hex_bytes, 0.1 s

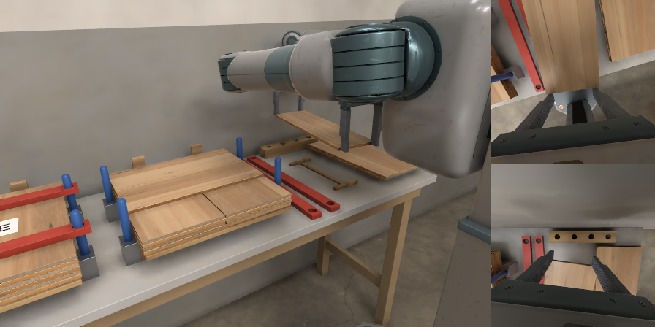R 161 332 1306, -2 100 5, 93 0 38, 96. L 320 336 913, 2 100 -4, 93 -1 38, 97. Base. Camera 524, -1 39 92, 100 2 0

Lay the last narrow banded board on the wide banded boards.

80080E8037FA8078D541181D6DA8028017F78BA3F4800800800
